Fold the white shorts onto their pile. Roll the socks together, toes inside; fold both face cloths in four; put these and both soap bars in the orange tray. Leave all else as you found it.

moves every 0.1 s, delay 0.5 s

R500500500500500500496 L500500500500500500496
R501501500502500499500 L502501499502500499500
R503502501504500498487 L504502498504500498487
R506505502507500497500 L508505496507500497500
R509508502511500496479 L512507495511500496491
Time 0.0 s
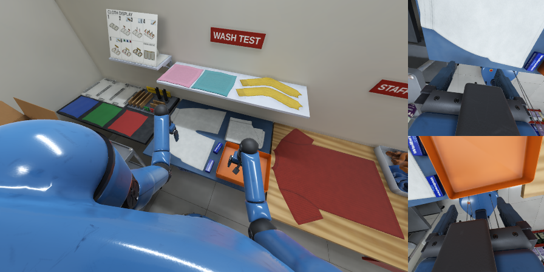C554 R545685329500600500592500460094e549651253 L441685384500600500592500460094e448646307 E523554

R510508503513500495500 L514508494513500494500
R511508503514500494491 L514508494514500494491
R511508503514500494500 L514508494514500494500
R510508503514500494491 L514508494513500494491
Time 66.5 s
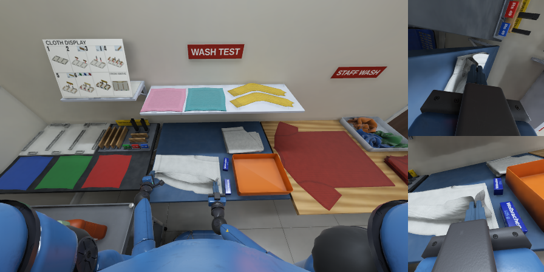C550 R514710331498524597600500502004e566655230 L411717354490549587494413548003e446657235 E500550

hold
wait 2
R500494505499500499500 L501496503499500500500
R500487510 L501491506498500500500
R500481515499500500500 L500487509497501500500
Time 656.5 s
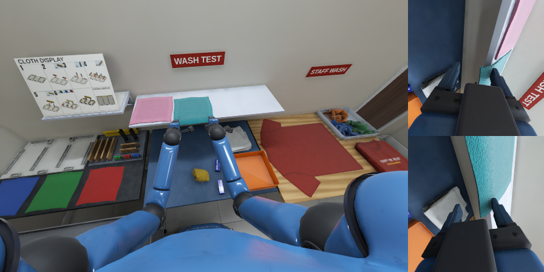C552 R508658399492557582495418556069e538651280 L456659393493557582495418557072e446651270 E494552

R500498503511501501495 L500499503512502501495
R500498503512502501500 L500498503512502500500
R500499503512502501496 L499499503511502500496
R500498502512501500500 L499498503511502501500
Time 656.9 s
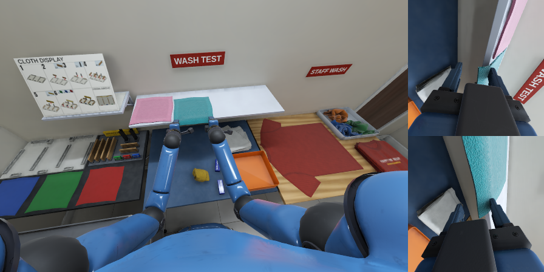C552 R508658400493547588496412547061e538652277 L456658394493548588497412548062e446652267 E494552

R500498502512501500496 L500498502512502501495
R500498502511501501500 L500498502512502500500
R500498501510501501490 L500498501511502500491
R499496501507500500500 L500496501
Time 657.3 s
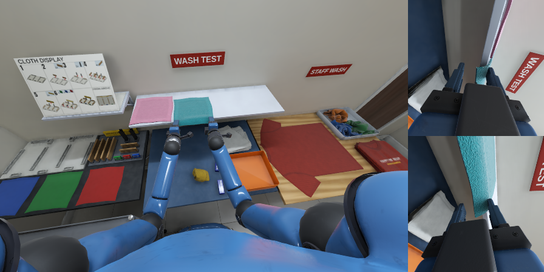C552 R508657401494531595498405531052e539653272 L456657395496531595499405531053e445654262 E494552

R500495501503500500490 L500497500501500500490
R501494500 L500495501
R500495500499500500490 L500496500500500500490
R500495499 L500494499
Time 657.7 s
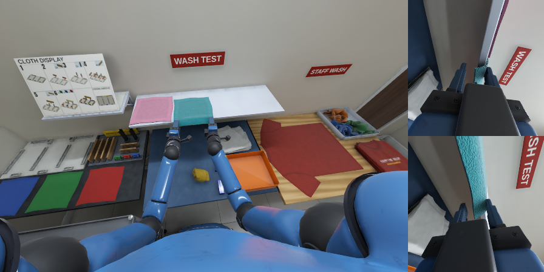C552 R508656402496513599499401513045e540654270 L456656396499513599500401513044e444654259 E494552

R501494498500500500485 L500496498500500500484
R501495498 L500495499
R500495499 L500496499
R500497499 L500496499
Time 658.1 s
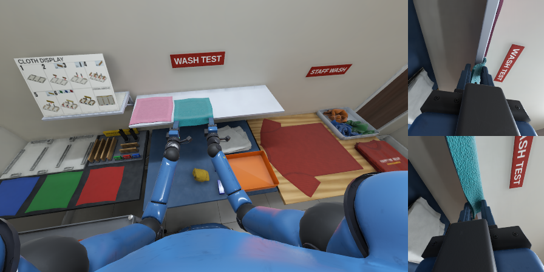C552 R508654402496507600500400507025e540654270 L456654396500508600500400508025e444655259 E494552

hold
L500499500
hold
hold
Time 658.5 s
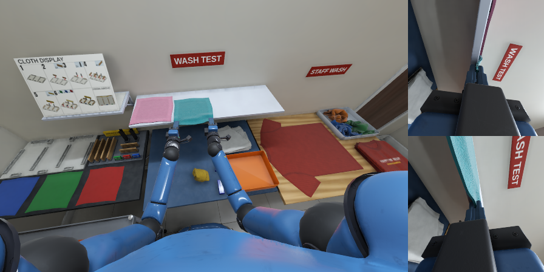C552 R508652402496507600500400507003e540654270 L456652395500507600500400507006e444655258 E494552

hold
hold
hold
hold
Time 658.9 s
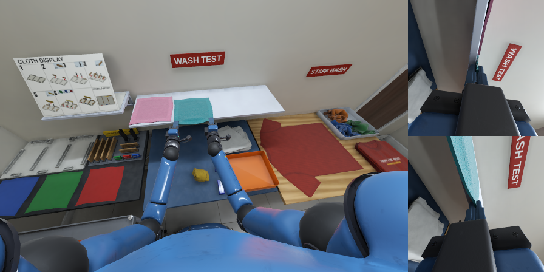C552 R508651401496508600500400508003e540654269 L456651395500507600500400507006e444655258 E494552

hold
R500495500499500500500 L500495499498499500500
R500490500497500500500 L500490499497499500500
R501486499496500500500 L500486499495499500500
R501483499495500500500 L500483499494498500500
R501480500493500499500 L501479500493498500500
R501478500492499499500 L501478500493498500500
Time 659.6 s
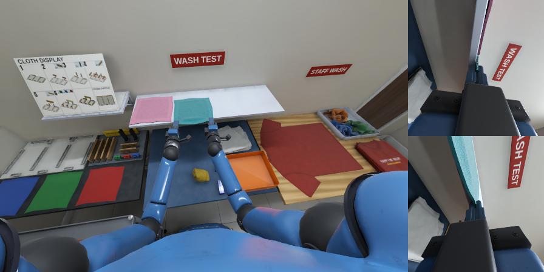C552 R508651401496508600500400508003e540654269 L456651395499508600500400508006e444655258 E494552

R501478500492499500500 L501479500492499500500
R502479500492500500500 L502479501492500500500
R502479501491500499500 L502478501492500499500
R503479502491500499500 L503479502491500499500
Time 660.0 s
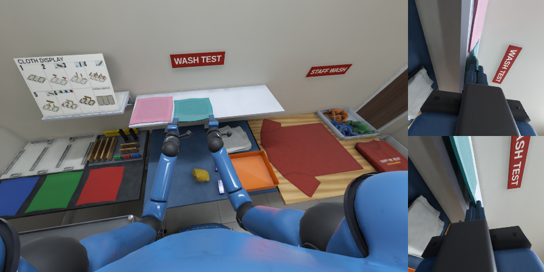C552 R508644401496515599500401515003e540654271 L456644395497516599500401516006e444654260 E494552

R504479503491500500500 L504479503491500500500
R504479503491500500500 L504479503491500500500
R504479503491500499500 L504478503491500499500
R504478503491500499500 L504478503492500499500
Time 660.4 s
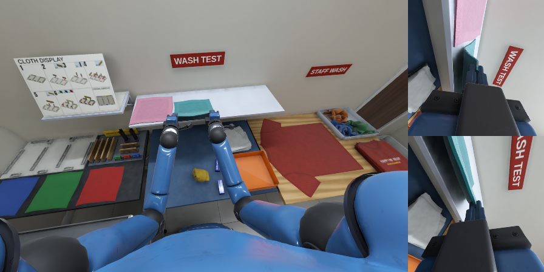C552 R509635401495527596499404527003e538652276 L457635395496527596499404527006e446653266 E494552

R504478503492500500500 L503479503492500500500
R504479503492500500500 L503479503492500500500
R504479503492500499500 L504478503492500500500
R504479504492500499500 L505479504492500500500
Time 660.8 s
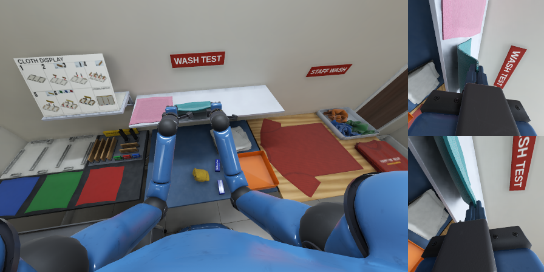C552 R510625402495540592498408540003e535648286 L458625396496540591498409540006e448648277 E494552

R504479504492500499500 L505479504492500499500
R505479504492501500500 L504479504492500499500
R505479504491501500500 L504479504492500500500
R505478504491500499500 L504479504492500500500
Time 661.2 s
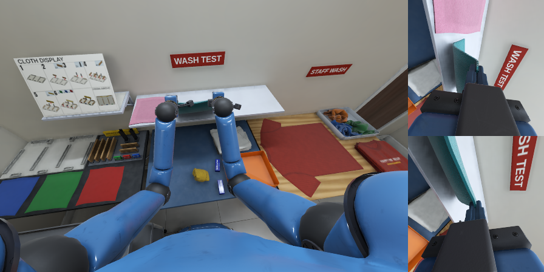C552 R512616404495551586497414551003e533642297 L460616397496551586498414551006e450642289 E494552

R504479504492500499500 L504479505492500499500
R504479504492500500500 L504479504491500499500
R504480503492500500500 L504479503492500500500
R504482503492500499500 L504481503493500500500
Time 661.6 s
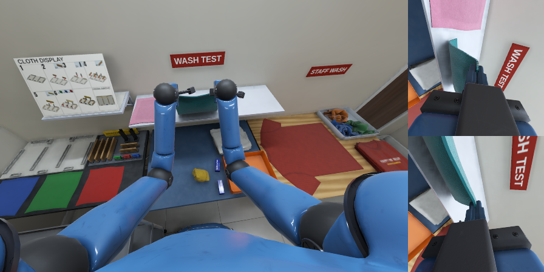C552 R514606406496561579497421561003e531633309 L462606399497562579497421561006e453632301 E494552

R503485502494500499500 L503486502494500500500
R502489501496500500500 L502489501496500500500
R501494500497500500500 L501494500498500500500
L500498500
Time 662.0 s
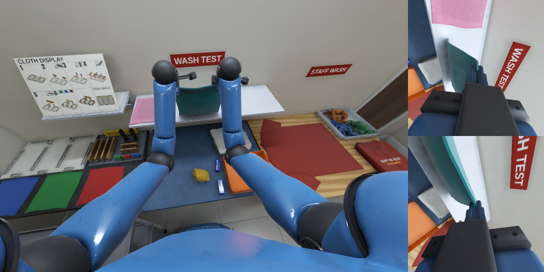C552 R516597408496571571497429571003e530622320 L464597401497571570497430571006e455620311 E494552

hold
hold
hold
hold
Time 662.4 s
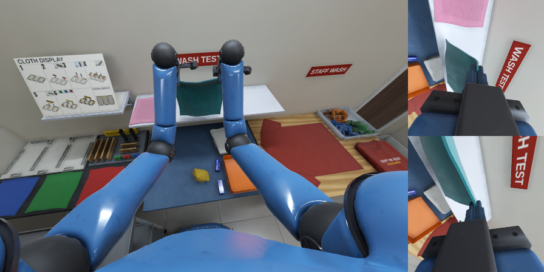C552 R517592409497576565496435576003e530612326 L465592402497576565497435576006e457610317 E494552

hold
hold
hold
hold
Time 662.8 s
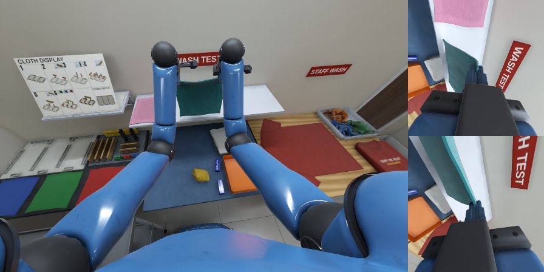C552 R517591409497577564496436577003e530611327 L465591403497577564497436577006e457610318 E494552

hold
hold
hold
hold
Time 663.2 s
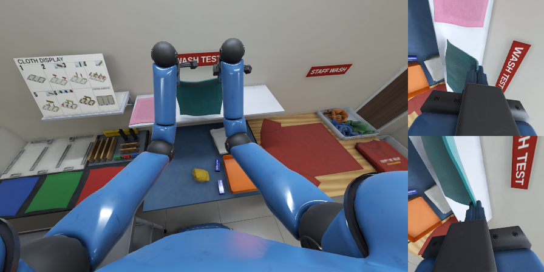C552 R517591409497577564496436577003e530612327 L465591403497577564497436577006e457610317 E494552

hold
hold
hold
hold
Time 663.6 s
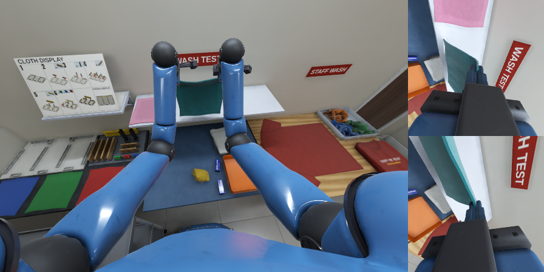C552 R517591409497577564496436577003e530612327 L465591403497577564497436577006e457610318 E494552

hold
hold
hold
hold
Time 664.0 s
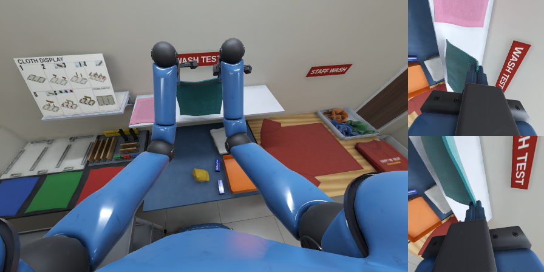C552 R517591409497577564496436577003e530612327 L465591403497577564497436577006e457610318 E494552

hold
hold
hold
R499503501 L500503500
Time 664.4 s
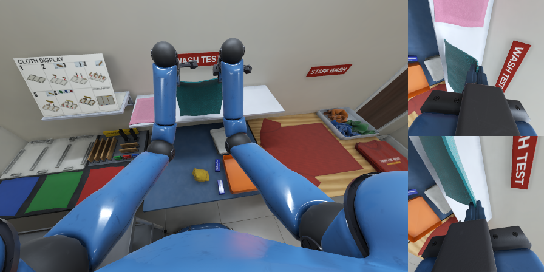C552 R517591409497577564496436577003e530612327 L465591403497577564497436577006e457610318 E494552

R499507502 L500506501
R499510503 L500509503500500499500
R499511505501499500500 L499512505
R499512507 L499513507
R500512509 L499512509
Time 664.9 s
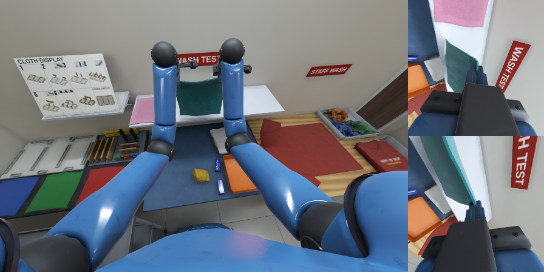C552 R517591409497577564496436577003e530612327 L465591403497577564497436577006e457610318 E494552

R499511511 L499511511
R499510512 L499510512
R499510513 L499510513
R499510513 L498510513
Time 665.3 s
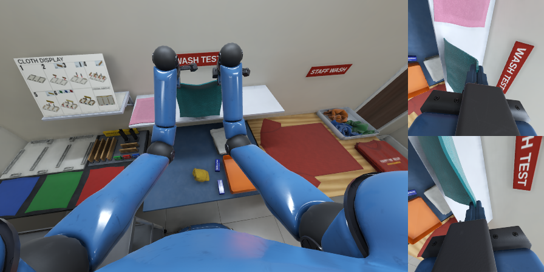C552 R516595410496576565495435576003e530614325 L465595404498577564496436577006e456612317 E494552

R499510512 L498510512
R498510512 L499511511
R498511512 L499511512
R499511512 L499510512
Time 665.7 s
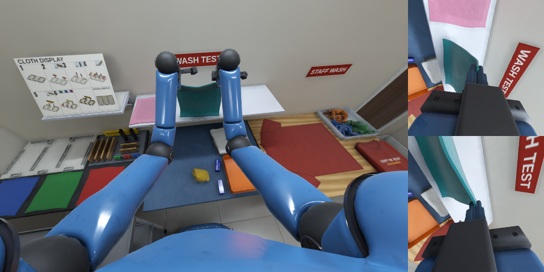C552 R516601415496576565495435576003e531615325 L464601409498577564496436577006e455612316 E494552

R499510512 L499510511
R499510511 L499511511
R499511511 L498511512
R499511511 L498511512
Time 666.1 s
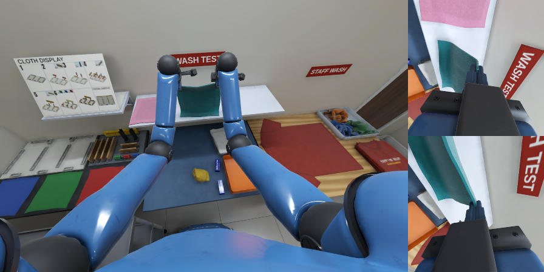C552 R516605421496576565495435576003e531614325 L464606415498577564496436577006e454612317 E494552

R498510511 L499511511501500500500
R498511511501500501500 L499511511502500500500
R499511511502500501500 L499511511502500500500
R499512511502500500500 L499511510502500500500
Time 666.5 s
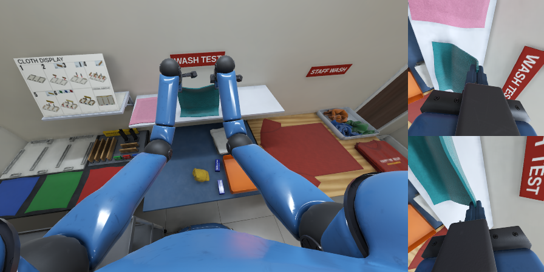C552 R515611427496576565495435576003e531613326 L463611420498577564496436577006e454611318 E494552

R499511510502500500500 L499510510502500500500
R499509509502500500500 L499510509502500500500
R500508507 L499507507502500500500
R500505504501500500500 L500506504
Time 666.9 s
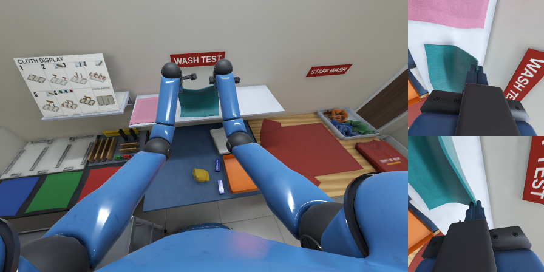C552 R514616432496576565496435576003e531612327 L463616426498576565496435576006e453610318 E494552

R500502502 L500503502
R500501500
hold
hold
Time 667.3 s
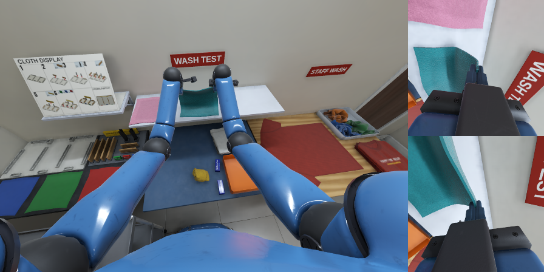C552 R514621437496574568496432573003e532612327 L462621431498574567496433574006e453609318 E494552

hold
hold
hold
hold
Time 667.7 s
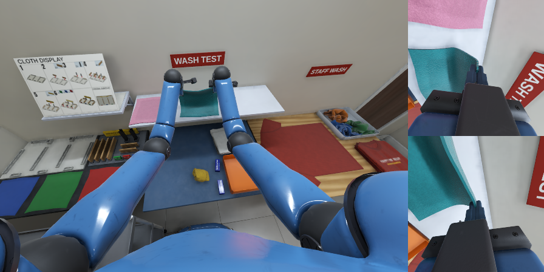C552 R514623439496573568496432573003e532612327 L462623432498573568496432573006e453609319 E494552

hold
R500501499501500500500 L500502499501500500500
R500503498 L500504499502500501500
R500505498502500500500 L500504499502500501500
R500505499 L500504499502500500500
R500505498501500500500 L500505498502500500500
R500504498502500500500 L500505498502500500500
R500504498502500500500 L500504499502500500500
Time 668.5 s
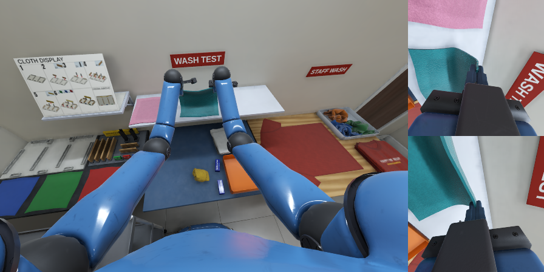C552 R514623438496572569496431572003e532612326 L462623432498573568496432573006e453610318 E494552

R500505498502500500500 L500504498502500500500
R500505498502500500500 L500504498502500500500
R501504498502500500500 L500504498502500501500
R501504497502500500500 L500504498502500501500
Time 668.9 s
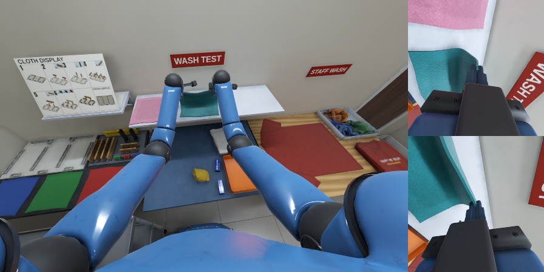C552 R514625438496571570496430571003e532615325 L462625431497571570497429571006e453613316 E494552

R500504497502500500500 L501505498502500500500
R500504498502500501500 L500504498502500500500
R500504497502500501500 L500504498502500500500
R500504496502500500500 L500504497502500500500
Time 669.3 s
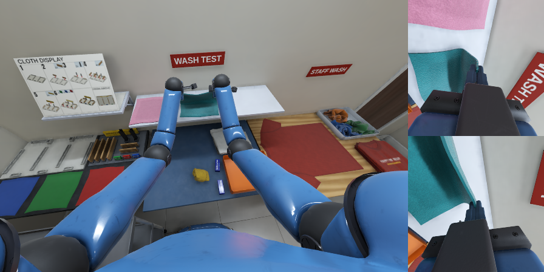C552 R514627437496569573496427569003e532618323 L462627431497569573497427569006e452616315 E494552

R500503497503500500500 L500503497502500500500
R500503497 L500504497502500500500
R500504496502500500500 L500504497502500500500
R500503497503500500500 L500503497503500500500
